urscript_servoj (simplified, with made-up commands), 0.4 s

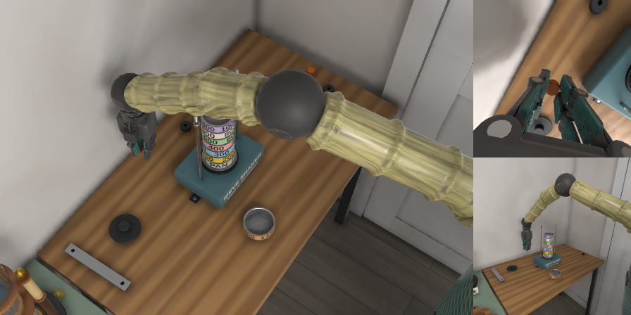R joints 117 -6 -18 69 24 -52 72, 931 -299 115, 0 -1 -100, -100 1 0, 18. Torso joints 608. Camera 444 425 1458, 16 -49 -86, -95 -32 0
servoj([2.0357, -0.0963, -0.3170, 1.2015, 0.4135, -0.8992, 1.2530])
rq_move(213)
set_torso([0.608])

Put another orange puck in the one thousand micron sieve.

servoj([2.1171, -0.0558, -0.2629, 1.2648, 0.3223, -0.8973, 0.9861])
rq_move(231)
